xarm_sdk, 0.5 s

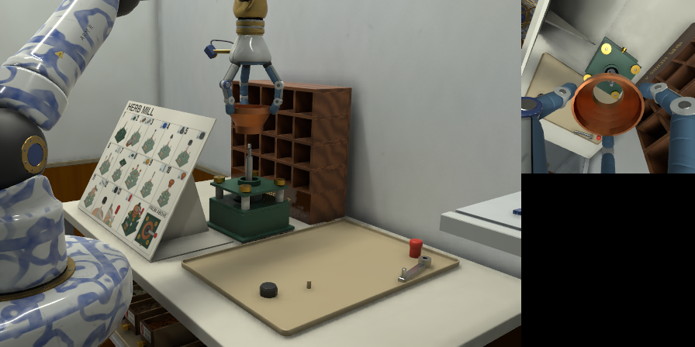R 585 200 1098, -1 -1 -100, 99 12 -1, 89, tips 0 -53 147, 45 26 147, -45 26 147. Base. Camera -52 -717 1219, 57 79 -23, 81 -59 1
arm.set_servo_cartesian([584.7, 199.6, 1098.2, -179.5, 0.7, 96.9])
arm.set_gripper_position(530)
arm.move_thumb(0.0, -53.2, 146.6)
arm.move_index(45.3, 25.6, 146.7)
arm.move_middle(-44.8, 25.7, 146.6)
base.move(0.0, 0.0, 0.0)

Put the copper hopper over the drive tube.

arm.set_servo_cartesian([589.3, 206.7, 1010.0, -179.8, 0.3, 97.2])
arm.set_gripper_position(439)
arm.move_thumb(0.0, -45.9, 145.8)
arm.move_index(34.3, 19.3, 145.7)
arm.move_middle(-35.4, 20.7, 145.6)
base.move(0.0, 0.1, 0.0)
